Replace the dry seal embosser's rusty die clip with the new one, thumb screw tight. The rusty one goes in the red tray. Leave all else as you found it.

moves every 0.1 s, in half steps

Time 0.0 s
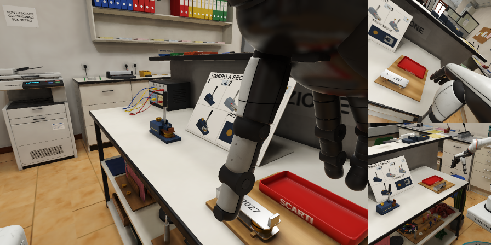C517 R532532293500600499593500536136t521485675i530648677m506649678r482650673l460647646e406434263

hold
Ri499500500m500497500
Ri497500500m500473498r500485502l500497502
Ri494500500m501438479r501441491l502469509
Ri493500499m502423446r502416458l509424494
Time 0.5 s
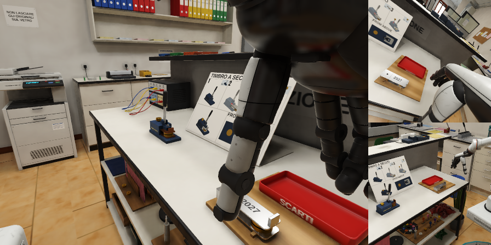C517 R532532293500600499593500536127t521485675i527648677m506617674r482626674l461638650e406434263

Rm503445439r503430424l510414454
Rm502477457r501468434l506445436
R500500500r501494466l501486452
Rm500498491r501500492l500501478
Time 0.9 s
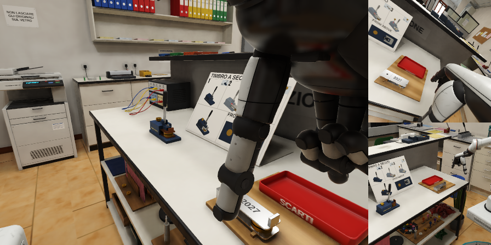C517 R532532293500600499593500536097t521484675i522643678m509562612r485557596l469554594e406434263

Ri499501500m500500493r501501497l501502491
R495496514499500498500t500506501i500496500m500500495
R488492538496500498500t500511501i500490500
R482488557493500497500t500513501i500488500
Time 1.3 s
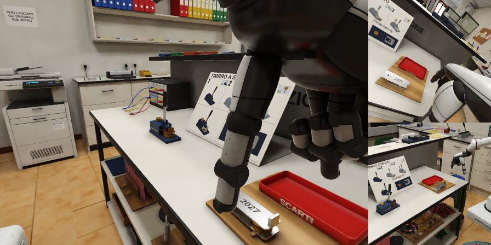C517 R531532296501600498593500536088t521490676i522638678m509562605r486557594l470556585e405434262

R479486567490500497500t500513500i500489500
R478484575490500497500t500512500i500488500
R475484582490500497500t500512500i500488500
R473484589490500497500t500513500i500489500
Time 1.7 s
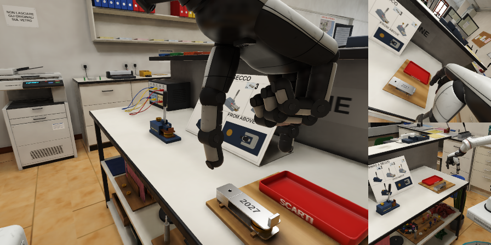C517 R526528312503599490593500536064t522506677i522622678m509562605r486557594l470556585e406434259

R472484594490500497500t500512500i500488500
R470482603489500495500t500511500i500488500
R470480608488500497500t500510500i500488500
R465478616488500497500t500510500i500488500
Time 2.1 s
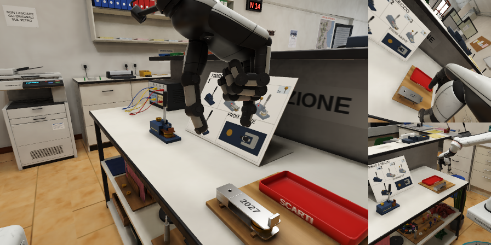C517 R520524334507598481594500535042t522521677i522607678m509562605r486557594l470556585e414434261

R464478625486500495500t500510500i500489500
R464478627485500496500t500510500i500495500
R463478630485500496500t500510500i500496500
R462478626485498496500t500506499i500491498m500500499r500500499l500500499
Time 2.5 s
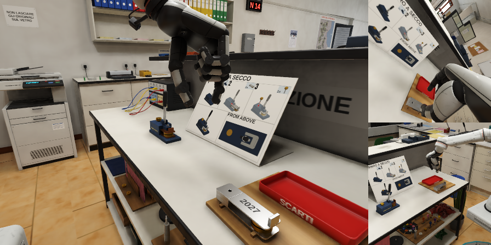C517 R513519362511594469594500534025t522533677i522598678m509561605r486557593l470556585e426434277

R464480617488498497500t499500500i500498500m500501500r500500501l501500500
R468482607488500497500t500501500i500497500r500500501
R471482600488500497500t501512498i501490498m500500498r500500498l501500498
R474484590489500498500t500502500i499501500m500500501r500499500l500499500
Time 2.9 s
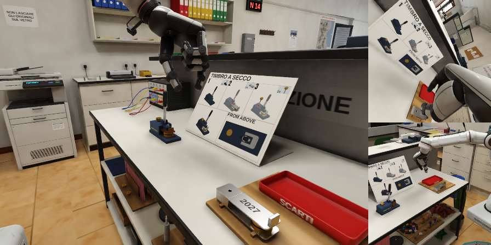C517 R506514386515590460594500534018t522538676i522592678m509562604r486557593l470556584e431441299

R476484584490500497500r500500501
R481488573492498499500l500500501
R484490561492498499500
R491492536
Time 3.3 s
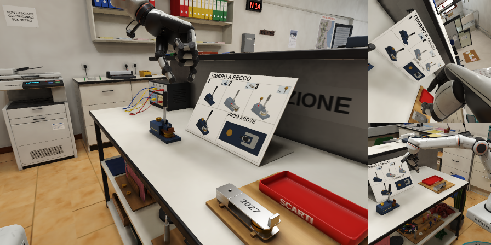C517 R501511403517587453594500534020t521537676i522595678m509562606r486557594l470555585e433451317

R498496511
hold
R502498496
hold
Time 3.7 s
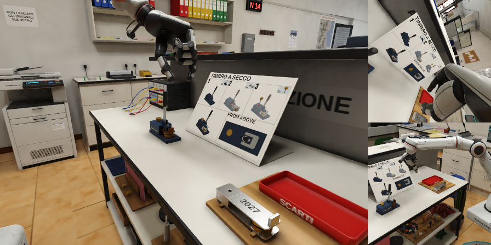C517 R501511405517587453594500534021t521537676i522595678m509562606r486557594l470555585e433453319

hold
hold
R498496494
hold
R499496496
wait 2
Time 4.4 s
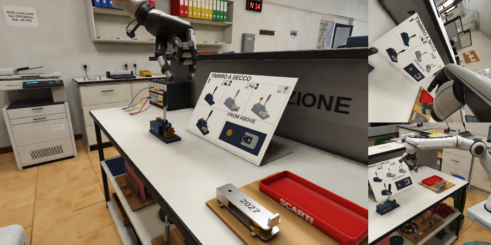C517 R501511404517587453594500534021t521537676i522595678m509562606r486557594l470555585e433453318

B500501500
B500507500
B499518500
B498530500
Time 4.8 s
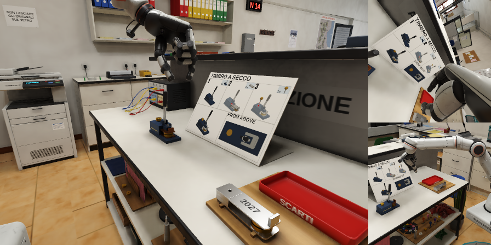C517 R500511407517587453594500534021t521537676i522595678m509562606r486557594l470555585e432453322

B497541501
B496549501
B496557500
B495561500
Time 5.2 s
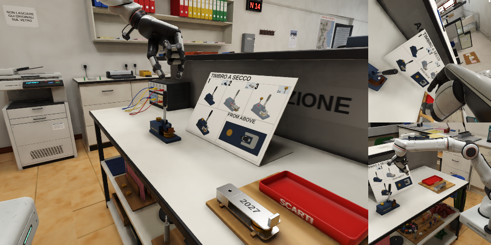C517 R490511426517587453594500535021t521537676i522595678m509562606r486557594l470555585e423453340

B495564501
B495564501
B496563501
B496558501
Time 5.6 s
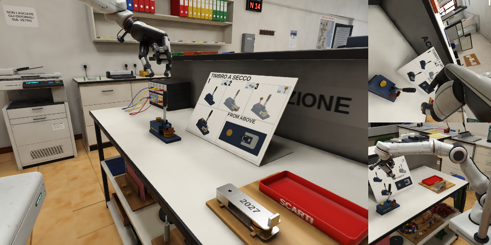C517 R478511452517587453594500535021t521537676i522595678m509562606r486557594l470555585e410453365

B497552501
B497543500
B498533500
B498522500
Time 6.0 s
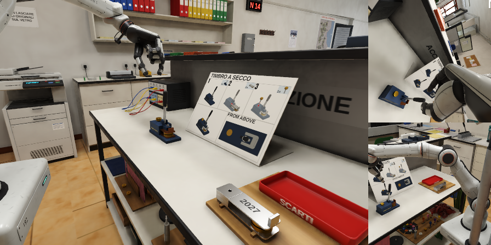C517 R469511470517587453594500535021t521537676i522595678m509562606r486557594l470555585e402452383

B499510501
hold
hold
hold
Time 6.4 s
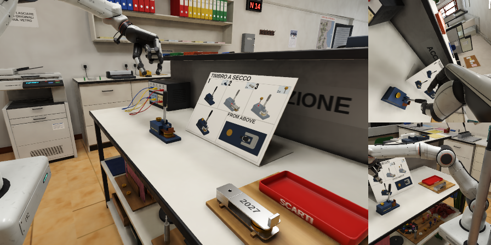C517 R468511471517587453594500535021t521537676i522595678m509562606r486557594l470555585e401452385

hold
R499500498
R499508496e501512502
R499522496e500526500
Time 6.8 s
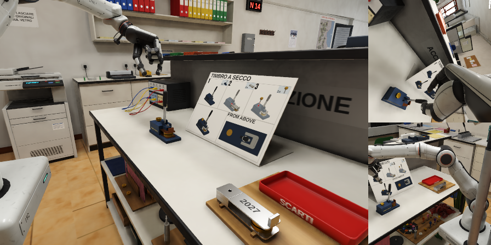C517 R468512472517587453594500535021t521537676i522595678m509562606r486557594l470555585e401453385

R499536498e500540503
R499544498e500544503
R500550497e500544503
R499544496e500542500
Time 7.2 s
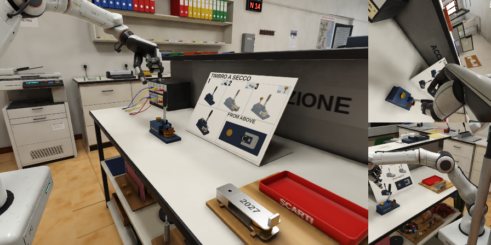C517 R468522472517587453594500535021t521537676i522595678m509562606r486557594l470555585e401462386

R498542497e500542500
R499540498e500542503
R499538498e500542503
R500534497e501542502
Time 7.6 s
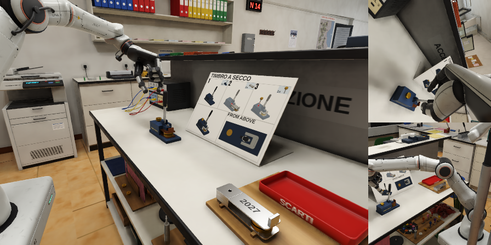C517 R468531472517587453594500535021t521537676i522595678m509562606r486557594l470555585e401471386

R500536497e500542500
R500540497e501542502
R498538497e500542503
R498534497e500542503
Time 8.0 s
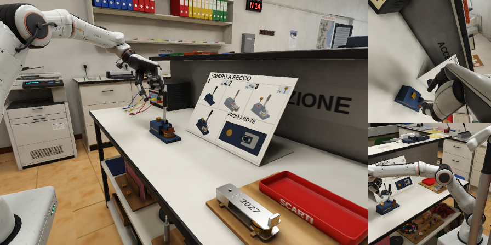C517 R468540472517587453594500535021t521537676i522595678m509562606r486557594l470555585e401480385

R499526498e500542503
R499516498e500530503
hold
hold
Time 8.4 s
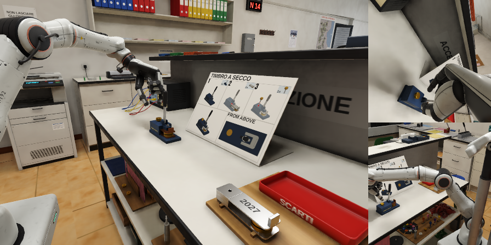C517 R468544472517587453594500535021t521537676i522595678m509562606r486557594l470555585e401486385

R500498497
hold
hold
R510516493500514500500
R521534488500528500500
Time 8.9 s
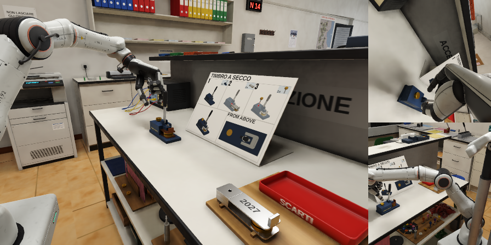C517 R469545471516587453595500531021t521537676i522595678m509562606r486557594l470555585e401487387

R533550484497538500500
R533552481497540500500
R522548486497528500500
R510536490499514498500
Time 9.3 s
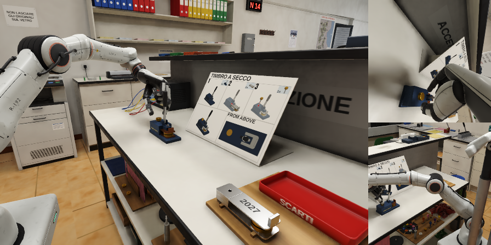C517 R474556468503586450600500506021t521537676i522595678m509562606r486557594l470555585e407496395

R501528492
R500524493500500500500
hold
R499502498
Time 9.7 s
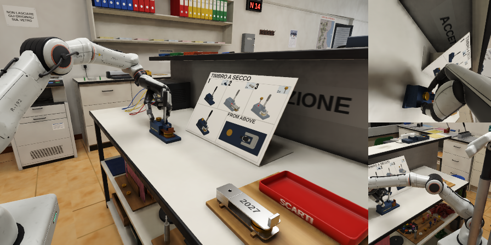C517 R474561467502586449600500504021t521537676i522595678m509562606r486557594l470555585e407497395

hold
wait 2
R499500498t500505500i500495500
hold
R499502498t500505500i500495500
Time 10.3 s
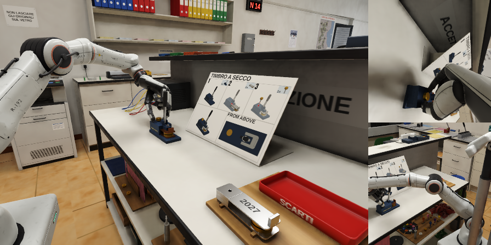C517 R475561468502586449600500504015t521541676i522592678m509562606r486557594l470555585e407497396

R499504498t500504500i500494500
hold
R499504498t500504500i501493500
Rt500499500i501492499
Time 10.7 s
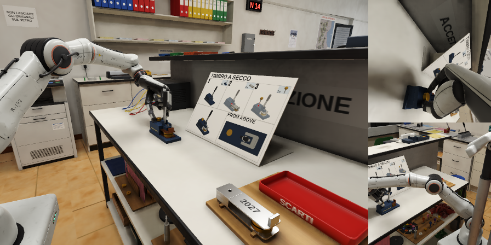C517 R475561468503586450600499505012t521543677i521589679m509562606r486557594l470555585e407497396

Ri501491499
Ri501491499
R496504498500498503500t501510498i501490497m500500499r500500499
R493504497500484503500t503529491i505473489m500500496r500500496l500501497
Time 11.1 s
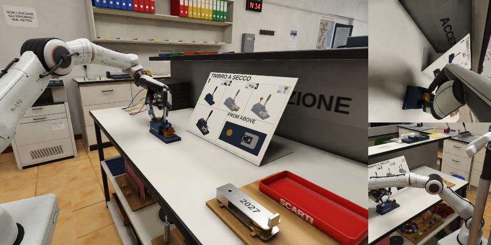C517 R475561468504586449600499507010t521542677i522584679m509562605r486557594l470556585e408497396

R492504496501468502500t505545482i508458479m500499495l501500496
R492504496501458502500t506548478i510454475m500500495r500500496l501501496
R493504497501452502500t505547479i510453475m500500495r500500496l501501496
R493504497503448500500t503546480m500500496r500500496
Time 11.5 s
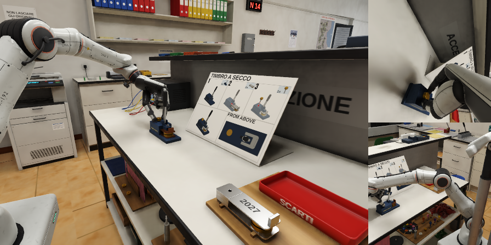C517 R474561467519586452593501538006t525546676i522585679m509562599r486557588l470557579e403487386

R493504497503444500500m500500496r500501496l501501497
R493504497503442500500t501545480m500500496r500501496l500501497
R494504495503440500500
R494504495504442502500m500500496r499501496l500501497
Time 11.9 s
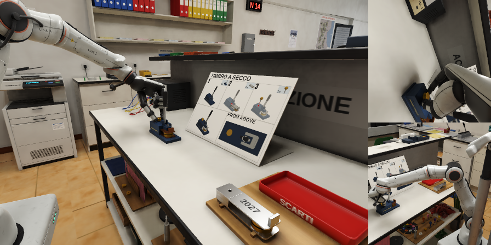C517 R474561468537585464569501573007t523546676i522584679m509562595r486558584l470558576e399477371

R495504494504450502500
R496504495504468502500m500500496r500501497l500501497
hold
Rm500501497r500502498
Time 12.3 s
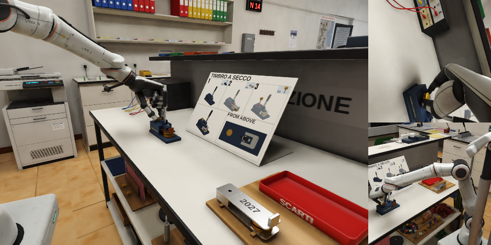C517 R474561468543586473554500584007t522545676i522584678m509563590r486559580l469559573e398473362

hold
hold
R497504500t501524492i504474490
R496502501t501500500i500499500m500499501r500499500
R494502499498498501500t500499500i500501500
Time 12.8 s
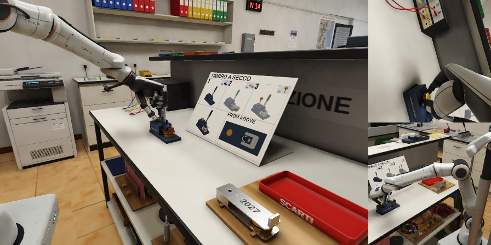C517 R474561468543586473554500584009t521544676i522585679m509563589r486560580l469559572e398473362

R496502498t501499500i500502500
Rt501499499i500502499
R500504497t501498500i500502500
R512502489t500496500i499506500m500498504r500499505l501498505
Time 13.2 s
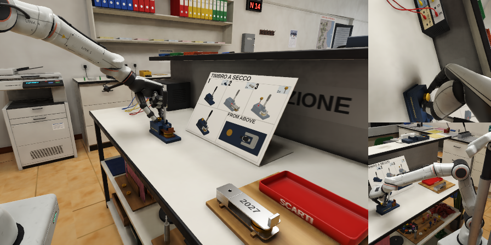C517 R474561468543586473553500585012t522542676i522587678m509563590r486559580l469559572e398473362

R520502480t499498501i499506500m500499510l500498504
R513502473i499506499l501497505
R494502475t500502500m499500505r500499508l501498506
R477500489m499501507r500499509l501499508
